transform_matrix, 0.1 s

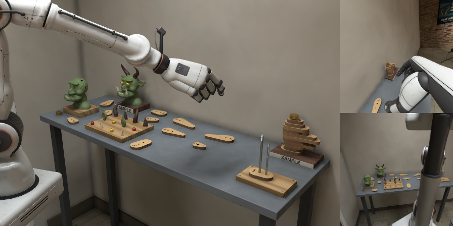R 472 -523 1136, 72 -17 -68, -22 -97 1, 64, tips 21 8 177, 21 124 178, 9 62 105, -14 57 93, -31 55 85. Base. Camera -757 -810 1513, 89 30 -35, 32 -95 -1
matrix: 0.659 -0.223 0.718 0.472 -0.147 -0.975 -0.168 -0.523 0.738 0.006 -0.675 1.136; gripper: 0.064; thumb: 0.021 0.008 0.177; index: 0.021 0.124 0.178; middle: 0.009 0.062 0.105; ring: -0.014 0.057 0.093; little: -0.031 0.055 0.085
base: 0.000 0.000 0.000

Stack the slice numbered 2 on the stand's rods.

matrix: 0.662 -0.189 0.726 0.511 -0.127 -0.982 -0.140 -0.481 0.739 0.000 -0.674 1.137; gripper: 0.065; little: -0.030 0.055 0.085
